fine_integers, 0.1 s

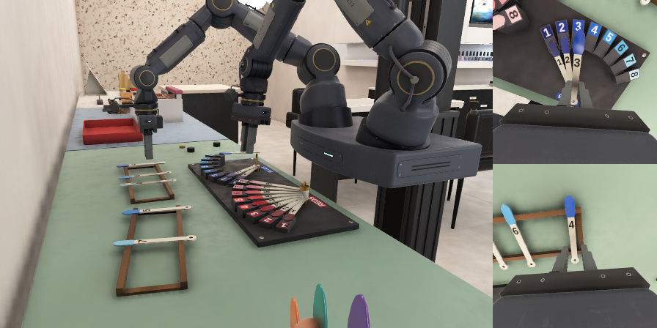R 570 -296 46, 0 1 -100, -4 -100 -1, 24. L 323 -122 82, 12 4 -99, 34 -94 0, 12. Base. Camera 701 832 330, -35 -90 -27, -93 36 1
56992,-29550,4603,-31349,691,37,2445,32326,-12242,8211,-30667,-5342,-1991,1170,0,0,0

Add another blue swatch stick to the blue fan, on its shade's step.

56976,-29484,4297,-31342,759,43,2445,32339,-12213,8178,-30664,-5342,-1991,0,-1,-14,0
